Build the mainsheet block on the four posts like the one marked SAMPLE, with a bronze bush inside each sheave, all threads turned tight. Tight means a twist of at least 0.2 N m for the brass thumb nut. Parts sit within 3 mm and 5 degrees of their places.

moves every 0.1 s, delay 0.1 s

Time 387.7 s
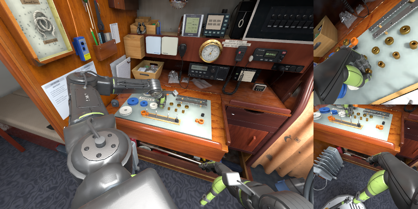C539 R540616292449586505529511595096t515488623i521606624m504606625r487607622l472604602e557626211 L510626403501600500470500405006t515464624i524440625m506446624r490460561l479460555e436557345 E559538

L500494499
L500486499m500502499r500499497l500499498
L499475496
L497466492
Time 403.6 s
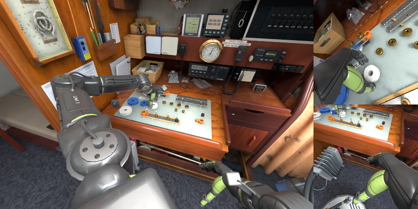C539 R540616292449586505529511595096t515488623i521606624m504606625r487607622l472604602e557626211 L497622407500600500469500405061t515491625i524415626m506416625r490460566l479461559e429556339 E559538

L500510499
L501506499
hold
hold
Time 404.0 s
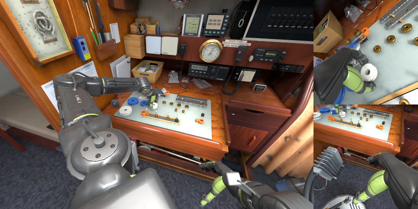C539 R540616291449586505529511595096t515488623i521606624m504606625r487607622l472604602e557626211 L497626407500600500469500405061t515491625i524415626m506416625r490460566l479461559e430556340 E559538

Lt500496500i500504500m500505500
hold
Lt500496500i500504500m500505500
Lt500496500i500505500m500505500
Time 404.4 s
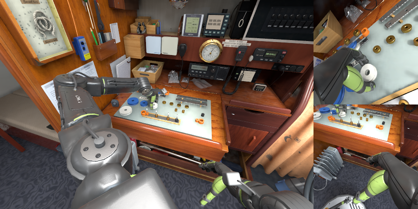C539 R540616292449586505529511595096t515488623i521606624m504606625r487607622l472604602e557626211 L497626407500600500469500405053t515488625i524419626m506420625r490460566l479461559e430556340 E559538

Lt500496500i500505500m500505500
Lt500496500i500505500m500505500
Lt500496500i500505500m500502500
Lt500501500i500506500m500499500
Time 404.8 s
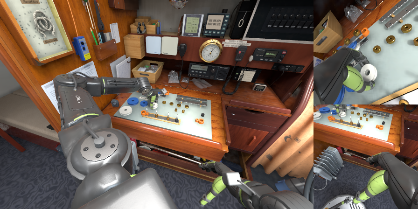C539 R540616292449586505529511595096t515488623i521606624m504606625r487607622l472604602e557626211 L497626407500600500469500405046t515485625i524424626m506424625r490460566l479461559e430556340 E559538

Lt500499500i500501500m500501500
Lt500492499i500503499m500505499r500500499l500500499
Lt501483497i499505498m500508498r500500497l500500498
Lt501480497i499508499m500508498l501500497
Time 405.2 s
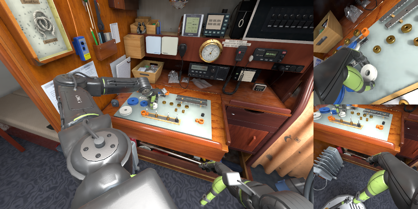C539 R540616292449586505529511595096t515488623i521606624m504606625r487607622l472604602e557626211 L497626407500600500469500405044t515485625i524426625m506425625r490460565l479461559e430556340 E559538

Lt501482497i499508499m500508498r500500497
Lt501482497i499510499m500510498r500500497l501499497
hold
Lr500500497l500500498
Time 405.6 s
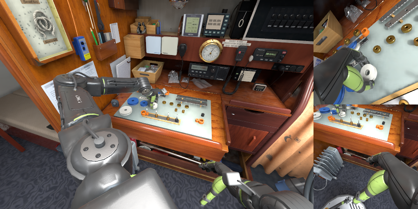C539 R540616292449586505529511595096t515488623i521606624m504606625r487607622l472604602e557626211 L497626407500600500469500405043t515484624i524426626m507426626r490460561l479460555e430556340 E559538

Li499509498r500500497l500500498
L500497499
L500490499
L501480498m499509497r500499498l500499498
L506469492
